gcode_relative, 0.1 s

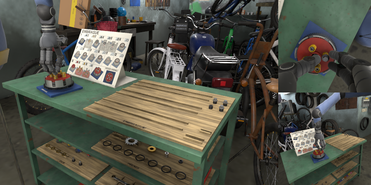R 716 145 115, 1 0 -100, -100 3 -1, 18, tips 0 -21 177, 15 20 179, -15 19 178. Base. Camera -170 -511 403, 90 24 -37, 25 -97 0

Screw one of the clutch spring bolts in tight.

G91 G1 X-0.5 Y0.7 Z-0.2 A0.0 B-0.1 C11.1 S18.4
